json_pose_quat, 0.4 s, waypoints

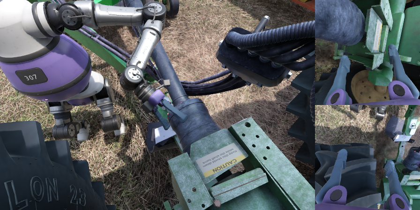R 371 63 1168, 0 0 -100, 0 100 0, 100. L 510 585 907, 63 57 -53, 29 46 84, 100. Camera 804 532 1444, -58 1 -82, 14 99 -9
{"right": {"position": [0.371, 0.063, 1.168], "rotation": [0.001, 0.000, 1.000, 0.001], "gripper": 0.100}, "left": {"position": [0.510, 0.585, 0.907], "rotation": [0.227, 0.295, 0.822, 0.430], "gripper": 0.100}}

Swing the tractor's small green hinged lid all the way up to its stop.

{"right": {"rotation": [0.000, 0.000, 1.000, 0.001]}, "left": {"position": [0.550, 0.613, 0.876], "rotation": [0.261, 0.303, 0.759, 0.514]}}
